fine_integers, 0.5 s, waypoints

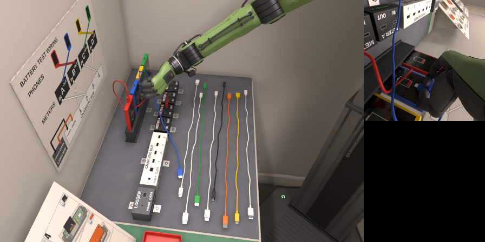R 399 -659 139, 54 -74 -39, 78 61 -9, 2, tips 18 34 107, 18 57 109, 7 45 62, -10 44 56. Base. Camera 840 26 824, -47 -50 -73, -73 69 0
39921,-65852,13879,8357,18603,-6713,208,1800,3386,10713,1834,5654,10915,666,4535,6182,-995,4359,5565,0,0,0

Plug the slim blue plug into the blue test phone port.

40308,-66341,13305,8528,18351,-7012,5,1905,4503,10117,2030,4559,10219,664,4537,6174,-993,4356,5573,25,0,2
